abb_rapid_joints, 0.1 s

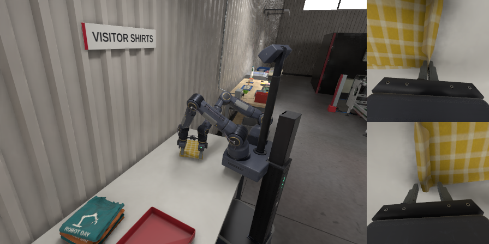R joints -32 77 22 85 -53 48 53, 357 171 37, 0 0 -100, 54 -84 0, 50. L joints 12 51 2 98 -41 34 -122, 479 256 37, 0 1 -100, -55 84 1, 3. Torso joints 588. Base. Camera -443 1265 889, 62 -68 -39, -72 -69 4
T_ROB_R: MoveAbsJ [-32.3,77.1,21.6,84.9,-52.9,47.8,53.4], vmax, fine, tool0;
T_ROB_R: g_MoveTo 49.6;
T_ROB_L: MoveAbsJ [12.0,51.1,2.4,97.8,-41.5,34.4,-122.0], vmax, fine, tool0;
T_ROB_L: g_MoveTo 2.9;
Set_torso [587.8];
Set_base [0.0,0.0,0.0];

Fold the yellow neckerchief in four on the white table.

T_ROB_R: MoveAbsJ [-32.4,78.1,21.0,84.6,-53.4,46.9,53.6], vmax, fine, tool0;
T_ROB_L: g_MoveTo 2.5;
